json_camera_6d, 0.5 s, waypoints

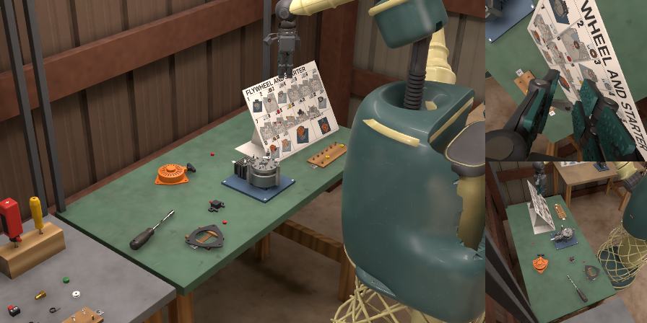R 157 -334 2485, 0 87 50, -2 -50 87, 28. Base. Camera 1279, 0 -86 -50
{"arm": {"position": [0.157, -0.334, 2.485], "rotation": [-1.000, 0.007, -0.019, -0.020, -0.495, 0.869], "gripper": 0.028}, "base": [0.000, 0.000, 0.000]}

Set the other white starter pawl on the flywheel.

{"arm": {"position": [0.155, -0.333, 2.486], "rotation": [-1.000, 0.013, -0.016, -0.020, -0.495, 0.869], "gripper": 0.023}, "base": [-0.035, 0.000, -0.023]}
